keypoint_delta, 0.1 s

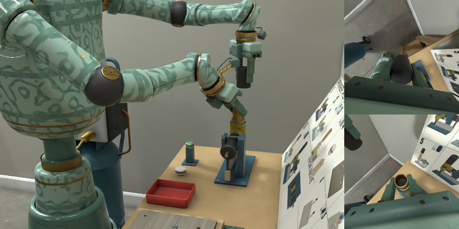R 184 367 1142, 58 71 39, 56 -1 -83, 31. L 231 309 1320, -1 100 0, 47 1 -88, 46. Base. Camera 1337, -1 31 95, 100 3 0

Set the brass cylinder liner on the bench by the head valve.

R499489500518500475483500526 L500500500495499509504500491 B500500500
